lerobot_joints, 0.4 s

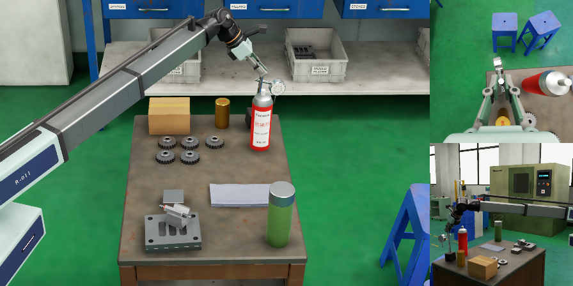R joints -69 96 276 273 -32 -73 -124, 546 979 222, 61 18 -77, 28 -96 0, 11. Torso joints 578. Base. Camera 912 -866 1263, -22 78 -58, 96 28 1
{"j1.pos": -69.2, "j2.pos": 96.4, "j3.pos": 275.7, "j4.pos": 273.0, "j5.pos": -32.0, "j6.pos": -72.9, "j7.pos": -123.9, "grip.pos": 12, "t1.pos": 577.8, "forward.pos": 0.0, "left.pos": 0.0, "turn_left.pos": 0.0}

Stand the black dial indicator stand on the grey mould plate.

{"j1.pos": -70.0, "j2.pos": 102.6, "j3.pos": 266.1, "j4.pos": 263.6, "j5.pos": -33.3, "j6.pos": -79.9, "j7.pos": -123.3, "grip.pos": 0, "t1.pos": 578.6, "forward.pos": 0.1, "left.pos": -0.2, "turn_left.pos": 0.0}
